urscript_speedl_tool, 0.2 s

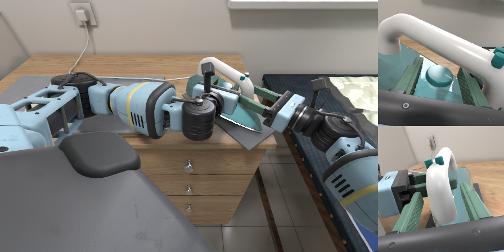R 164 301 405, -74 0 67, 67 5 74, 58. L 109 307 463, 43 17 89, 90 1 -44, 54. Camera 404, 0 72 69, 100 0 0

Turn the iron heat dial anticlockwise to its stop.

speedl(in_tool([0.000, 0.000, 0.000, 0.00, 0.00, 0.00]), a=5) # right
rq_move(111) # right
speedl(in_tool([0.000, 0.000, 0.000, 0.00, 0.00, 0.00]), a=5) # left
rq_move(129) # left
